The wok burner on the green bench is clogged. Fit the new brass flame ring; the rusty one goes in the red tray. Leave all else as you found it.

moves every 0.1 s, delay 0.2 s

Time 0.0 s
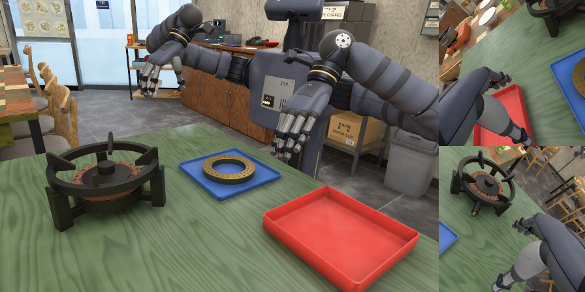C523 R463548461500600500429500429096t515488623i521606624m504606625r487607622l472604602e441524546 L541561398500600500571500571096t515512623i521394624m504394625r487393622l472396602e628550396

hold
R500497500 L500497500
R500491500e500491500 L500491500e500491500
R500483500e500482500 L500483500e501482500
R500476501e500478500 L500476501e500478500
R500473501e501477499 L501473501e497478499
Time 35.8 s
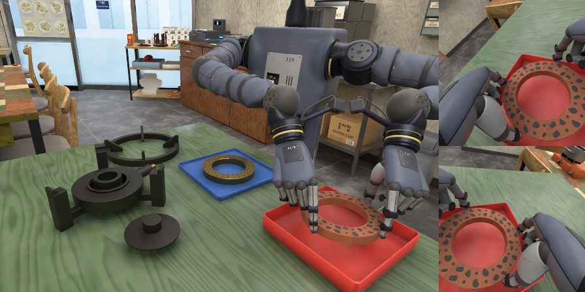C523 R546584368529596495486499401051t503503623i511594624m506545563r490542556l478542551e492535464 L574584366472596501508501600053t504497623i511404624m506455563r490457556l478458551e665531420

R517512504 L489512505
R517510504e507504499 L489510505
R517507504 L489508504
R516504504 L489505503
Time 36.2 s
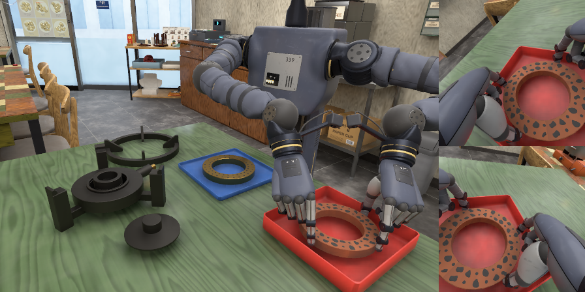C523 R547592368529596495486499401051t502503623i511594624m506545563r490542556l478542551e493539464 L574591366471596501507502600053t504497623i511404624m506455563r490457556l478458551e665533420

hold
hold
hold
R512500504t506506501i502493501 L493500503t511489502i504515502m500500501r500500501
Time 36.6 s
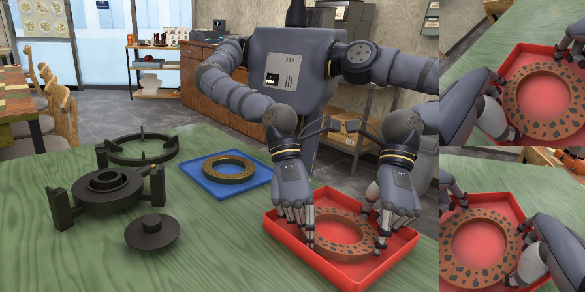C523 R546593369529596495486499401051t503503623i511594624m506545563r490542556l478542551e493540464 L574593366471596501508502600052t504497623i511404624m506455563r490457556l478458551e665534419

R507500504t500501500i500500501 L498500503t510496502i504508502m500501505r500502503l500500501
R503500504t500498500i500501500 L502500502t509504502i503501502m500501509r500502505l501502505
R498500503t500496500i500502500 L505500502t508506501i503498501m500499508r500502508l501502507
R493500502t500494500i500502500 L508500501t508506501i503498501m500500506r500501507
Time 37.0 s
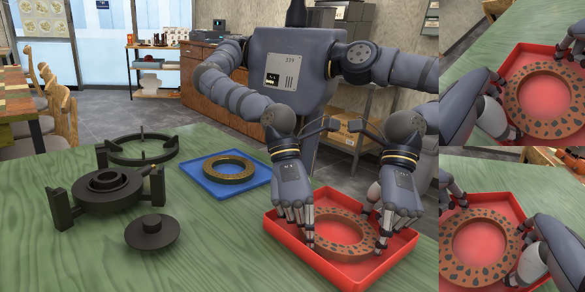C523 R547593369530595495487499401052t502504623i511597624m506545563r490542556l478542551e492540464 L575594367470595501509501600053t507498623i512405625m506456566r490458558l478458552e665533420

R491501502t503493500i501502500m500499503r500499502l500499501 L509500500t506505500i503499500m500500504l500501504
R492500501t508494501i502500501m500500506r501497503l500499504 L507499500t502502500i501500500r500500502
R494499500t511495501i503499501m500500506r500499506l500499503 L505498500t499500500
R497493500t512497501i503498501m500500506l501499505 L503494500
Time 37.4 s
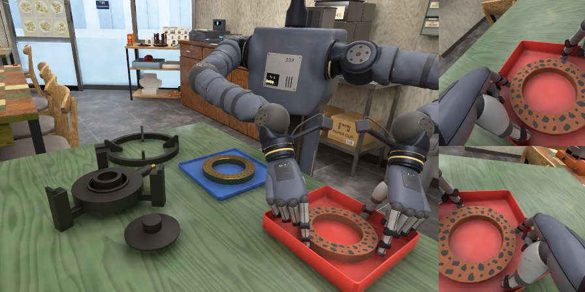C523 R544593370531595495488498401059t504498623i512599624m506544565r490541557l478541552e489540465 L578594367469595501510502599060t516505625i516403626m506456574r490460565l479461559e667529422

R499485500t506501501m500499505r500500503l500500503 L502488500t498499500
R499477502t501502500m500499504r500500502l500500503 L501480500
R497473505500501500500r500500502l500500502 L498476502500501500500
R488477516500504500500t499501500r500500502e476484507 L488478508500503500500
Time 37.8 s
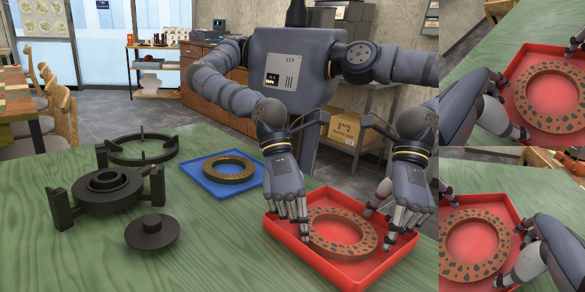C523 R543589370531595495488498401061t516495624i515598625m506543572r490540562l478540557e488539466 L579590367469595501510502599059t515504625i515403626m506456574r490460566l478461560e668527423

R478485529500508500500t500505500i500495500m500500501r500500503l501499502e461485514 L478482515500506500500t500497500i500504500
R471492537500510500500t500506500e456490519 L470488522500509500500t500493500i500507500
R470496540501510500500t500506500i500495500e459493521 L466494526500510500500t500493501i500508501m500500499r500500499l500500499
R471498540501510500500t500506500i500495500e461495523 L465497526500510500500t500499500i500501500m500501500r500500501l501500500
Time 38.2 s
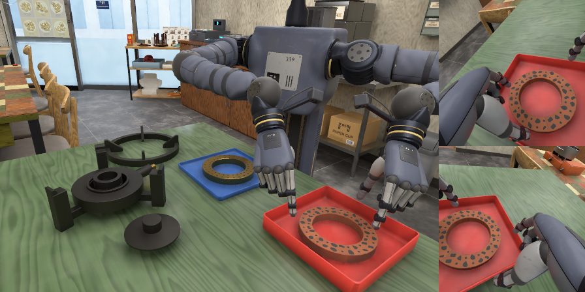C523 R537581379530595492480498402056t515499624i515595625m506543574r490540565l478539559e478533469 L573581372469595503516502599056t515502625i515405626m506456575r490460566l478461560e668526423

R471501540501510500500t500502500i500498500e464498524 L465499527501510500500t500498500i500503500e482528483
R471501540501510500500t500510500i500491500m500500499r500500499l500500499e465499527 L466499527500511500500t500500499i500501499r500500501
R471500541501510500500t500502500i500498500m500501500r500501500l501500500e470498526 L466499528500511500500t500498499i500503499
R471502542501510500500t500508500i500493500m500500499r500500499l500500499e471500528 L466501530500510500500t500498500
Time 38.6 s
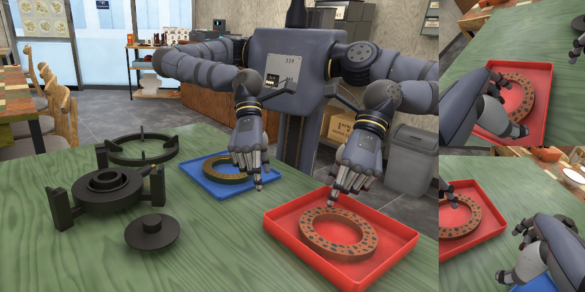C523 R525580397528595487465498406047t515504624i515590625m506543574r490540566l479539560e461531480 L558580384470595508531502595048t515497625i515411626m506457574r490460566l479461560e662537417

R471501541501510500500t500497500i500502500m500500501r500500501l500500501e473499529 L466500528500510500500t500491500i500510500m500500499r500500499l500500499
R471502541501509500500e473500532 L466501528500511500500t500498500i500500501m500499500l499500500
R471502541501509500500t500496500e475500533 L467500528500511500500
R473502540501509500500e480500531 L470500528500510500500i500495500
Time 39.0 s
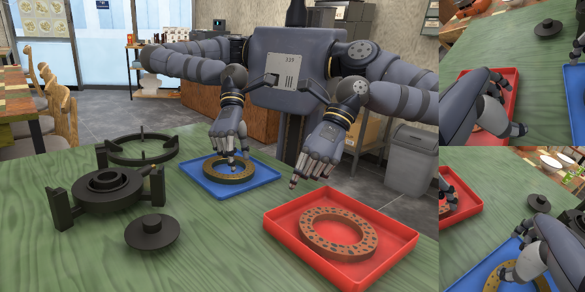C523 R513580415526595483451498413040t515509624i515585625m506543574r490540566l479539560e449530493 L544580397472595513546502589040t515492625i515417625m506457574r490460566l479461559e651547410

R474501538501509500500e481501532 L472500526500509500500l501500500
R477502534501508500500e485500529 L476500523500508500500l501500500
R480502530501507500500e487500527 L479501520500507500500
R483500525501506500500e491500523 L483500516500506500500
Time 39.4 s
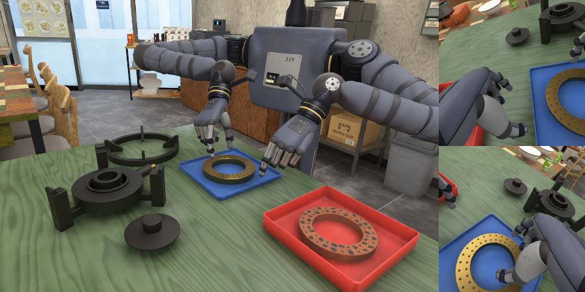C523 R502580433524595479440498420044t515506624i515587625m506543575r490540566l479539560e440530508 L532580410474595517559502581044t515493624i515413626m506456574r490460566l478461559e637555405

R487501520501505500500e492499519 L486500514500505500500
R491501515500503500500 L490500511500503500500
R493501510500502500500 L493501507501502500500
R496500505 L496500503
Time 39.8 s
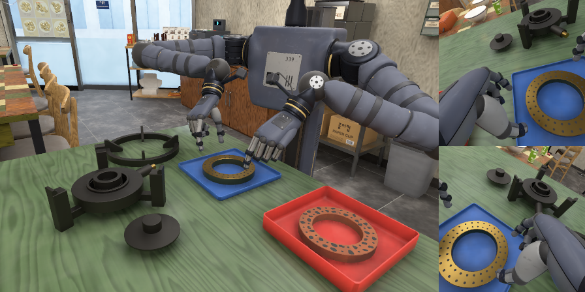C523 R495580443523595478433498425044t515506624i515587625m506543575r490540566l479539560e435530518 L525580417476595518566502575044t515494624i515413626m506456575r490460566l479461559e627559403

hold
hold
hold
R501505499 L498505502
R502511498 L497511503
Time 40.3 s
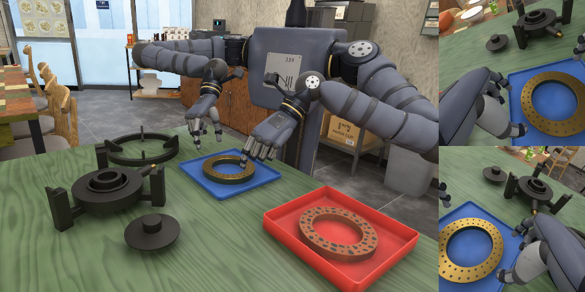C523 R494581445522595477432498426044t515506624i515587625m506543575r490540566l479539560e434531522 L524581419476595519566501575044t515494624i515413626m506456575r490460566l479461559e625560403

R502517499 L498517502
R501520500 L499520501
R500520500 L500520500
R500518500 L500517500
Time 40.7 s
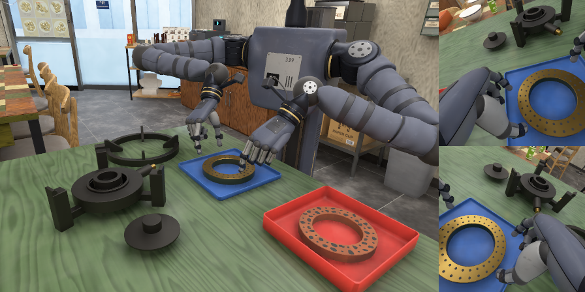C523 R495585445522595478432499426044t515506624i515587625m506543575r490540566l479539560e435534521 L523585419476595520566501575044t515494624i515413626m506456575r490460566l479461559e625563404

R500513500e501504499 L500514500
R501509500e501502498 L500510500
R502505499 L499505501
R503502498 L497501503
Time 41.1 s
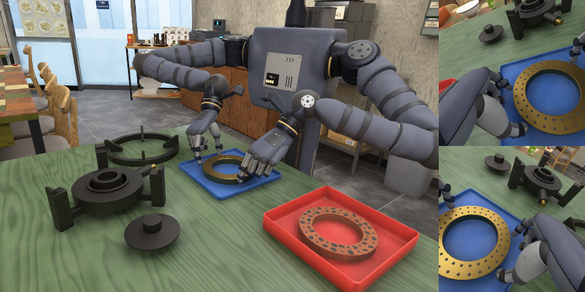C523 R495593445522595478433499426044t515506624i515587625m506543575r490540566l479539560e435538521 L523593420476595520566501575044t515494624i515413626m506456575r490460566l479461559e627566406

R505501496 L495501505
R507501494 L493501505
R509501492 L491501507
R512501491500500500500 L489501510500501501500
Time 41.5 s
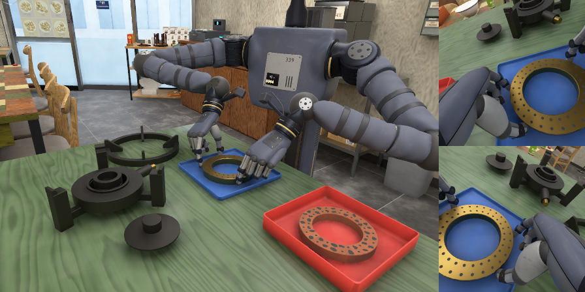C523 R496594444522595478432499426045t515506624i515587625m506543575r490540566l479539560e436539519 L522594421476595519566501575045t514494624i515412625m506456575r490460566l479461559e625567406

R513501490i504499501 L488501511t506499501
R512501491t508504501i504496501l500500499 L488502511t507497501
R511501493t510510502i504489502m500500498r500500498 L490502511t508492501i504509501m500500499r500500499l500500499
Rt511515502i504483502m500500497r500500497l501500497 Lt509487501i504514501m500500497r500500497l501500497
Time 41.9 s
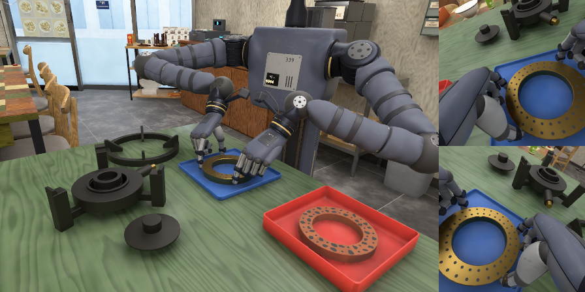C523 R498594441521595479431499427053t506501623i511595624m506543575r490540566l479539560e438539514 L519594422477596518566501575051t507497623i512407624m506456575r490460566l479461559e621569406

Rm500500497 Li504515502
Rm500500497r500500497l501501497 Lm500500497r500500497
Rm500500497r500500497l501500497 L493501510m500500497r500500497l501500497
R509496495 L493496510
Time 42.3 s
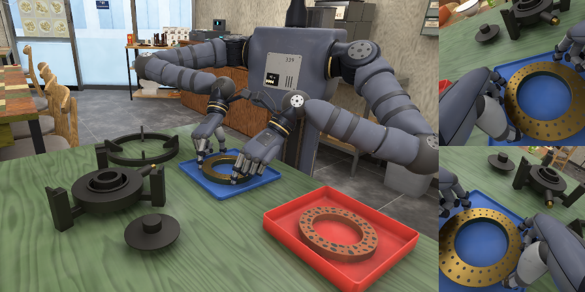C523 R499594441521595479430499428055t503501623i511598623m506543572r490540564l479539558e438540513 L519594422477596518565501576052t505498623i511405624m506456572r490460563l479461557e619569406

R509490495m500500497r500500497l500500498 L492490510m500500497r500500497
R509481495e501488494 L492481509m500500497r500499497l500500498
R509472496m500500497r500501497l500500498 L493473510
R508465495 L493467510m500500497r500499498l500499498
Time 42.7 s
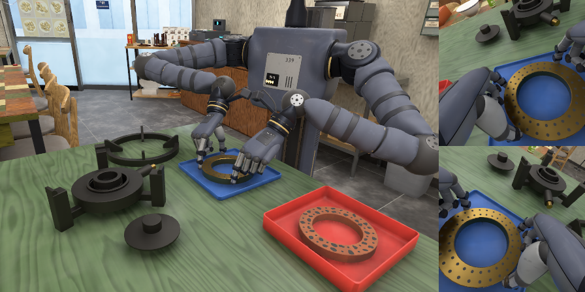C523 R498593440521596480430500428055t502501623i511598623m506543569r490540561l479539555e438539512 L518593422477596518564501577051t505497623i511404624m506456569r490460560l480461554e619569406

R506461494m500500497r500501498l500501498 L490462508
R500457490e499475500 L484458504m500500497r500499498l500499499e474481487
R494456486498497499500 L477457500
R485461480m500501498r499501499l500501499 L468462494501505502500
